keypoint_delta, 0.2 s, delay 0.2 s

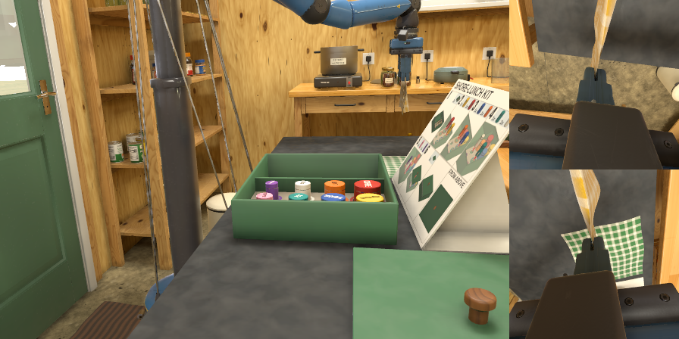R 490 108 1431, 0 100 0, 96 0 -27, 2. L 535 108 1598, -1 100 0, -96 -1 27, 2. Base. Camera 357, -1 27 96, 100 5 0

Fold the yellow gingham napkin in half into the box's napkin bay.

R474504509495500503503500497 L482504507497499502504499497 B500500500
